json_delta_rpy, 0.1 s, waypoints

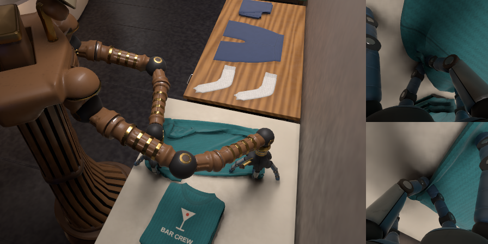R 774 -539 820, 0 0 -100, 57 82 0, 0, tips 0 -8 180, 116 0 177, 0 11 179, -116 0 177. L 336 -326 821, 0 0 -100, 64 77 0, 0, tips 0 9 179, 124 0 174, 0 -10 181, -116 0 177. Base. Camera 87 -1236 2131, 27 64 -72, 92 -39 0

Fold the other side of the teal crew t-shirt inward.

{"right": {"position": {"x": 2.6, "y": 1.1, "z": 8.0}, "rotation": {"roll": -0.1, "pitch": 0.1, "yaw": 0.1}, "thumb": {"thumb_x": 0.0, "thumb_y": 29.8, "thumb_z": -21.0}, "index": {"index_x": -0.3, "index_y": 0.0, "index_z": 0.1}, "middle": {"middle_x": 0.0, "middle_y": -39.1, "middle_z": -29.8}, "ring": {"ring_x": 0.1, "ring_y": 0.0, "ring_z": 0.1}}, "left": {"position": {"x": 3.9, "y": 9.2, "z": 15.0}, "rotation": {"roll": 0.0, "pitch": 0.0, "yaw": 0.1}, "thumb": {"thumb_x": 0.0, "thumb_y": -27.4, "thumb_z": -19.3}, "index": {"index_x": 4.9, "index_y": 0.0, "index_z": -3.4}, "middle": {"middle_x": 0.1, "middle_y": 41.4, "middle_z": -33.9}, "ring": {"ring_x": 0.3, "ring_y": 0.0, "ring_z": 0.1}}}
